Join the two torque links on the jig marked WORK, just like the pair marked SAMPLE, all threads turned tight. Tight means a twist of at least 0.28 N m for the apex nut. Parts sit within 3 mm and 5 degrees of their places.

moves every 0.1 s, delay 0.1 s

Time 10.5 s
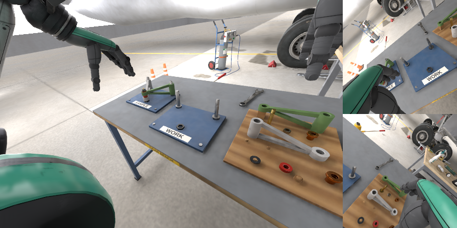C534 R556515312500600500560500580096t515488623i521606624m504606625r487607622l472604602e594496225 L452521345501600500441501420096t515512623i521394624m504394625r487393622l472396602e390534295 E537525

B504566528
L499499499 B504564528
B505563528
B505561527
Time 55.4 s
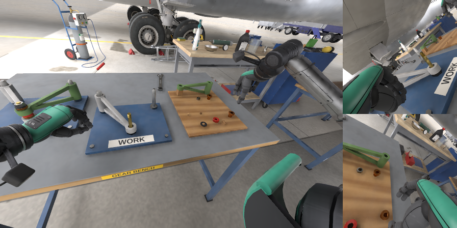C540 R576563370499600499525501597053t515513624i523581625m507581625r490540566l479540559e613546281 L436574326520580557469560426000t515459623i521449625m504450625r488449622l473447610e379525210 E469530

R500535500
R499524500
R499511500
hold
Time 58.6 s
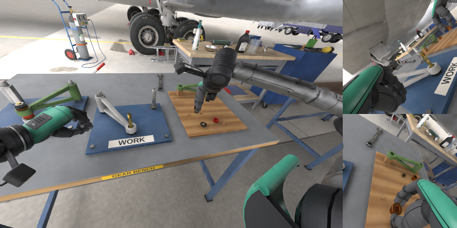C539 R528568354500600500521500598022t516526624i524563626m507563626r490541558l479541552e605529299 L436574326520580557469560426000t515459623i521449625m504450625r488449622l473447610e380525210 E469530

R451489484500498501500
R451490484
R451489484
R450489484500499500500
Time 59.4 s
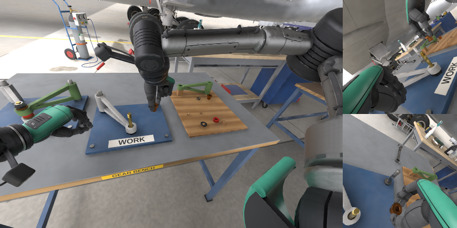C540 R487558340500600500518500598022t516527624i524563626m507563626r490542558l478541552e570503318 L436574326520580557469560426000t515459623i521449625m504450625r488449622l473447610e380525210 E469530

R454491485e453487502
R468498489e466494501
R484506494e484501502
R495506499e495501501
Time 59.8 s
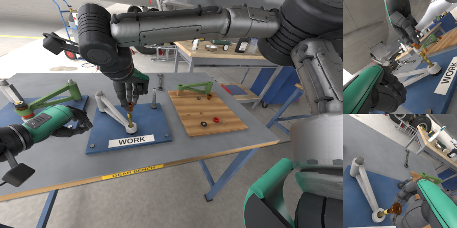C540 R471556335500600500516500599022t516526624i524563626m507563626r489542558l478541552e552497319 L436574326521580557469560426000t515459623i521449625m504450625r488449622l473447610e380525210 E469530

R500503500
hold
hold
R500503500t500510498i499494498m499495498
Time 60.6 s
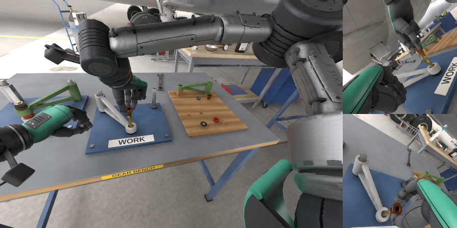C540 R470561335500600500516500599021t516526625i524563625m506562626r490542557l478541551e550499320 L436574326520580557469560426000t515459623i521449625m504450625r488449622l473447610e380525210 E469530

R500521499
R500523499
R500522499
R500515499e496502501
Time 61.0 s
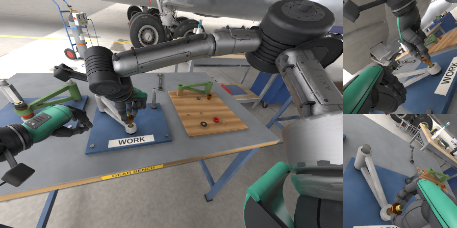C540 R470570335500600500516500599021t516526625i524563625m506562626r490543556l478541551e548502322 L436574326520580557469560426000t515459623i521449625m504450625r488449622l473447610e380525210 E469530

R500509499
R500503500
R502503502
R501503501
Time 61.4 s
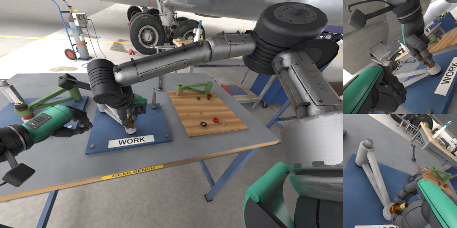C540 R470574335500600501516499599021t516527625i524563625m506562626r490543556l478541551e547503322 L436574326520580557469560426000t515459623i521449625m504450625r488449622l473447610e380525210 E469530

R500504500
R500505499
R500506499
R500505499
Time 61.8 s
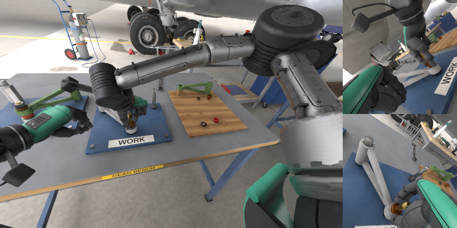C540 R470576335500600501516499599021t516527625i524563625m506562626r490543556l478541551e547504322 L436574326520580557469560426000t515459623i521449625m504450625r488449622l473447610e380525210 E469530

R500502500
R500501500499500500500
hold
hold
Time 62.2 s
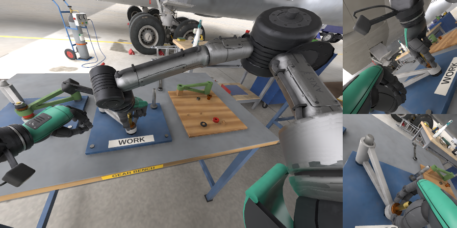C539 R470577335500600500516500599021t516526625i524563625m506562625r490543556l478541551e547505323 L436574326520580557469560426000t515459623i521449625m504450625r488449622l473447610e380525210 E469530

R500500499t499509498i499496499m500497499
R500499499t500503500i500499500m500499500
Rt500499500i500501500m500501500
R501498500t500498500i500501500m500501500
R508495502500499500500t500498500i500502500m500502500
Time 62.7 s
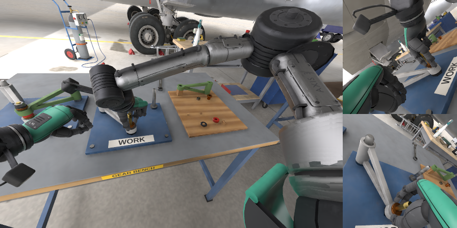C540 R470577335500600500516500599023t516525625i524564626m506563626r490543556l478541551e547505323 L436574326520580557469560426000t515459623i521449625m504450625r488449622l473447610e380525210 E469530

R517491505500497500500t500498500i500502500m500502500
R534494510500495500500t500495500i500506500m500507500r500499501l500499501
R547498514500493500500t500491500i500511500m500512500r500500503l500499504e557506492
R554501515500493500500t500489500i500514500m500514500r500498506l500499503e564513487
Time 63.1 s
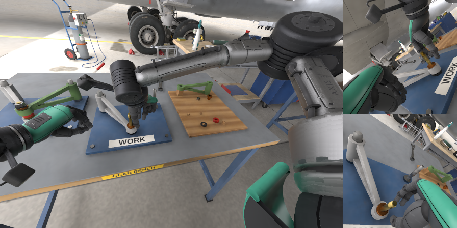C539 R480575338500600500511500599031t515522625i524568626m506568626r490543557l478541552e557505322 L436574326521580557469560426000t515459623i521449625m504450625r488449622l473447610e380525210 E469530

R554501515500493500500t500493500r500499503l501499506e566521482
R553502515500492500500t500497499r500497504e565529476
R552502515500492500500r500498504l501499504e563537470
R554502515501492499500
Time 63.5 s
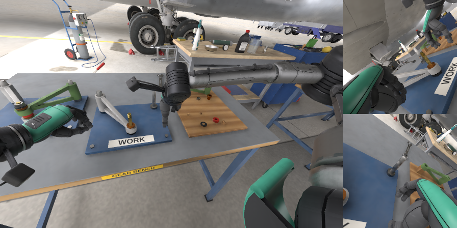C540 R502575344499600499499501600052t515513625i524580626m506580626r490540562l478539558e584513315 L436574326521580557469560426000t515459623i521449625m504450625r488449622l473447610e380525210 E469530

R555502516501493499500
R554502516500493499500r500501501
R554502515500493499500r500501501
R554502515500492499500r500501501
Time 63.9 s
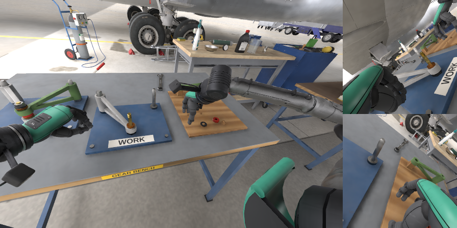C540 R525576351500600500488500599052t515514624i524581626m506580626r490540565l479539559e606532298 L436574326521580557469560426000t515459623i521449625m504450625r488449622l473447610e379525210 E469530

R554502515500492500500e518534455
R554502516500492500500e511530461
R551502515500493499500e507524468
R539505511500495499500
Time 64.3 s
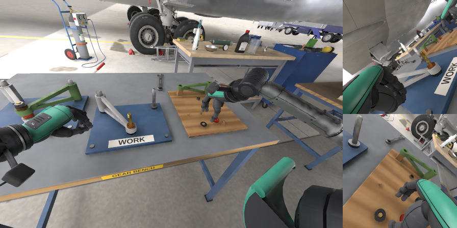C540 R547577357499600499477501597052t515514624i524581626m506580626r490540566l479539559e614546279 L436574326521580557469560426000t515459623i521449625m504450625r488449622l473447610e379525210 E469530

R524507507500496499500
R511506503
R503502501
hold
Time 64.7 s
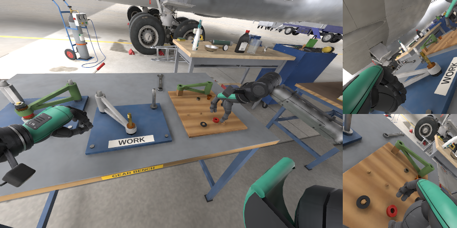C539 R556580360500600499472501596052t515514624i524581626m506580626r490540566l479539559e615550273 L436574326520580557469560426000t515459623i521449625m504450625r488449622l473447610e380525210 E469530

hold
R500507500501500500500t500505501i500495500m501494500
R499514500
R499514500t500505500i500495499
R500509500t500505500i500494500m500494500
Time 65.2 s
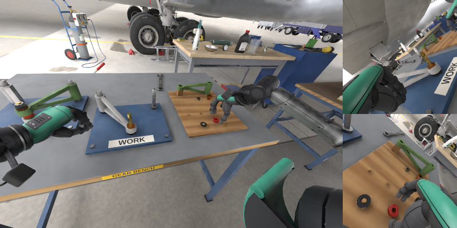C539 R556583360500600500472500596045t515517625i524577626m506576626r490540566l479539559e615550272 L436574326520580557469560426000t515459623i521449625m504450625r488449622l473447610e380525210 E469530

Rt499505500i500494500m500494500
R500501499m500494500
Rt500505500i500494500m500494500
R500500500t500505500i500494500m500494500
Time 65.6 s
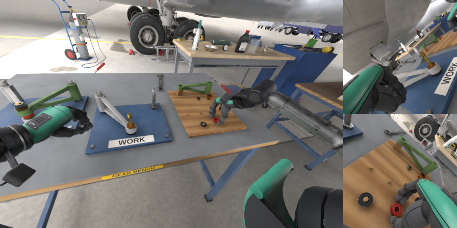C539 R556585360500600500472500596033t515522625i524571626m507569626r490540566l479539559e616550271 L436574326520580557469560426000t515459623i521449625m504450625r488449622l473447610e380525210 E469530

Rt500506500i500494500m500494500
Rt500506500i500494500m500494500
Rt500501499i500494500m500499499
Ri500496500
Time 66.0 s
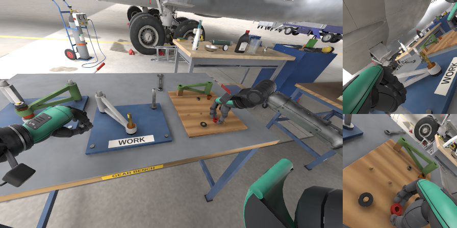C539 R556585360500600500472500596023t515526625i524564626m507564626r490540566l479539559e616550271 L436574326520580557469560426000t515459623i521449625m504450625r488449622l473447610e380525211 E469530

Rt500508498i499498499m499496498
R500499499t501512498m499495499r500500497l500501498
R497491498t501510499l501500497
R491482497500498501500t501508499i500497499r500500497e499501505
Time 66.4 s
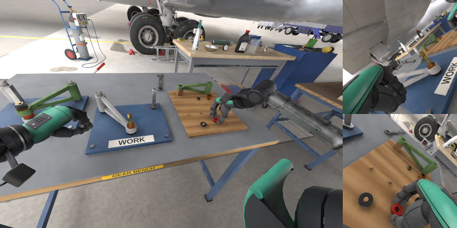C539 R556585360500600500472500596022t515526625i524563626m506563626r490540565l478539559e616550271 L436574326520580557469560426000t515459623i521449625m504450625r488449622l473447610e380525210 E469530

R474480493500494501500r500500497l501500498e497496514
R458482488500490500500t500507498l500501498e496489522
R450484486500489500500e495482527
R449485485500488500500r500501499e493480529
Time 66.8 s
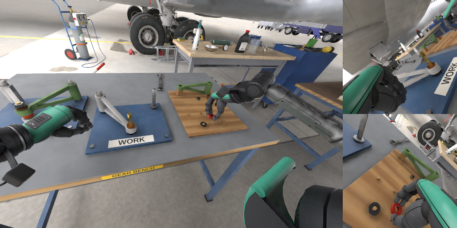C540 R546578357500600500465500594022t515527625i524563626m506564626r490540561l479540555e615548276 L436574326520580557469560426000t515459623i521449625m504450625r488449622l473447610e379525210 E469530

R449485485500488500500e490478531
R449484484500488500500t500508498i499496499r500501499l500500499e488475532
R449484484500488501500t500509498m500495498r500501498
R449485485500488501500m500494498l500501499
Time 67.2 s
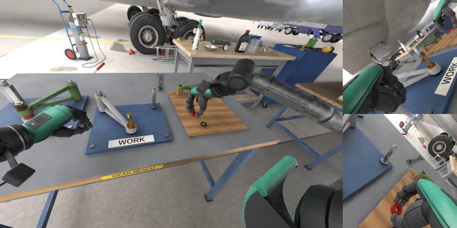C540 R525571351501600500449500586021t515527625i524563626m506564626r490541560l479540554e611538290 L436574326520580557469560426000t515459623i521449625m504450625r488449622l473447610e380525210 E469530

R449485485499488501500r500501498l500501499
R448485485499488501500
R449485485500488500500l500500499
R449485485500488500500e467464525
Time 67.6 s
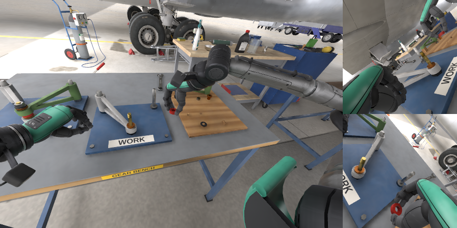C540 R503565344500600500435500576021t515527625i524563626m506563626r490542558l478541553e601525303 L436574326520580557469560426000t515459623i521449625m504450625r488449622l473447610e380525210 E469530

R449484485500488501500
R449485485500489501500
R451490485500489501500
R457495487500490501500
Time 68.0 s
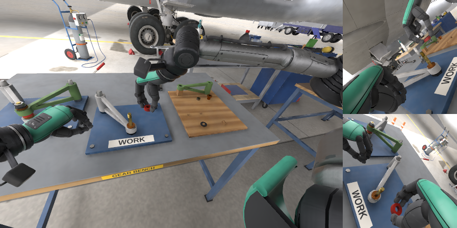C540 R481559338501600500423501564021t515527625i524563626m506563626r490542558l478541552e585511313 L436574326520580557469560426000t515459623i521449625m504450625r488449622l473447610e380525210 E469530

R474504493500494501500e479490507
R491510498e492498503
R500508500
hold
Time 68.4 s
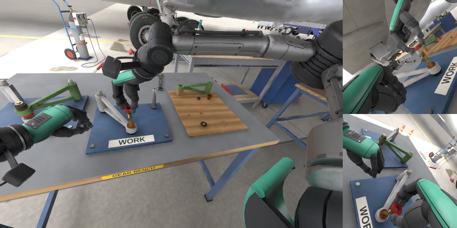C540 R469560335501600500417501556021t515527625i524563626m506563626r490542558l478541552e575506317 L436574326520580557469560426000t515459623i521449625m504450625r488449622l473447610e380525210 E469530

hold
hold
R500503501
R501506501
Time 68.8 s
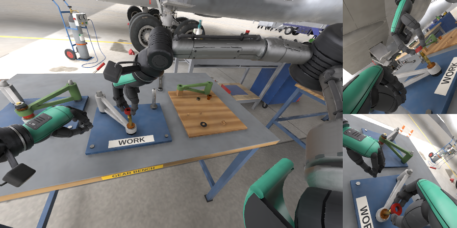C539 R469561335500600500417500556021t515527625i524563626m506563626r490542558l478541552e575507318 L436574326520580557469560426000t515459623i521449625m504450625r488449622l473447610e380525210 E469530

R501509501
R500511500
R500516500t499509499i499495499r500500499
R500520500
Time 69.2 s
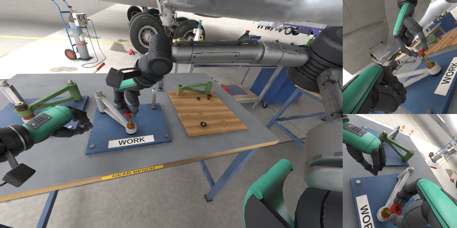C539 R469565335500600500417500556021t515527625i524563626m506563626r490542558l478541552e575508318 L436574326520580557469560426000t515459623i521449625m504450625r488449622l473447610e379525210 E469530

R500520500
R500517500
R500515500e499501501
R501512500
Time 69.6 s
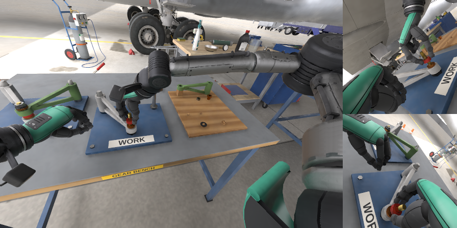C539 R469573335500600500417500556021t514526625i524562626m506563626r490542557l478541552e574511319 L436574326520580557469560426000t515459623i521449625m504450625r488449622l473447610e380525210 E469530

R500506500
hold
R501501500
hold
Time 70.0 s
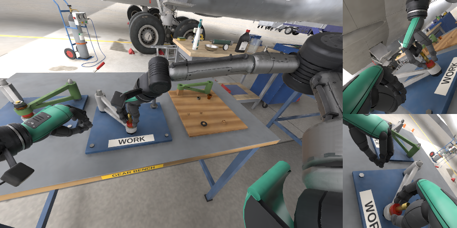C540 R469575335500600500417500556021t514526625i524562626m506563626r490542557l478541552e574510319 L436573325520580557469560426000t515459623i521449625m504450625r488449622l473447610e380525210 E469530

Rt500508498i499497499m500497499
Rt500503500i500499500m500499500
R500500501t500499500i500501500m500501500
R500499501t500498500i500501500m500501500
R500498500t500498500i500502500m500502500
R501490501t500498500i500503500m500503500
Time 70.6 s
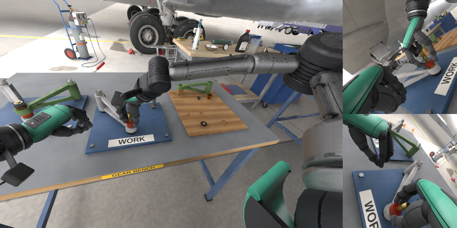C540 R469575335500600500417500556024t515524626i524563626m506564626r490542557l478541552e574510319 L436573325520580557469560426000t515459623i521449625m504450625r488449622l473447610e380525210 E469530

R504482504500501500500t500496500i500506500m500506500r500500501l500500501
R515479515500504500500t500497499i500507499m500507499r500499502l500500503
R526481528500507500500t500499499r500498506
R533485536500509500500i500503500r500499505l500500503e525506489
